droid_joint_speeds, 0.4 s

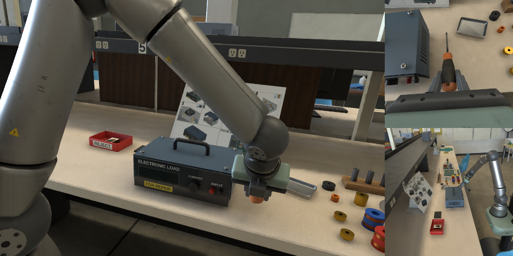R joints 42 15 -23 120 58 44 -105, 362 -365 66, 58 -1 -82, -2 -100 -1, 32. Torso joints 442. Base. Camera -194 -362 388, 91 28 -30, 31 -95 6

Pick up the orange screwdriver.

[-0.57, 0.00, -0.26, -0.69, -1.62, 0.66, 1.64, 1.00, 0.000, 0.000, 0.000, 0.000]
